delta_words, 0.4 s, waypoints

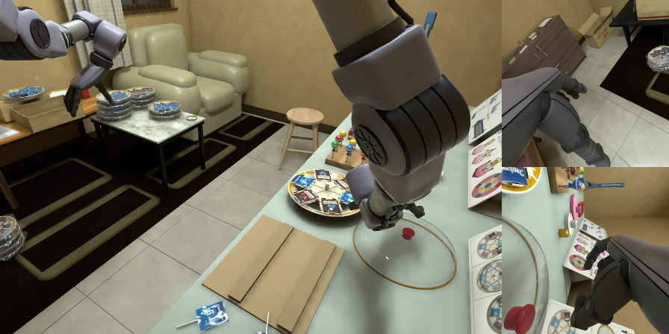R 435 459 577, 79 59 -16, 35 -22 91, 26, tips 15 19 108, 23 75 110, 5 44 74, -11 40 66, -27 38 60. L -495 362 913, 2 100 8, 85 -6 53, 96, tips 15 12 123, 26 -105 124, 5 -106 125, -16 -106 122, -40 -102 103. Base. Camera 572, 1 54 84, 100 -3 0

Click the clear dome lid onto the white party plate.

R left 48 near 42 tipaway 0 open 1t500500500i500500500m500500500r500500500l500500501 L right 0 B500500500
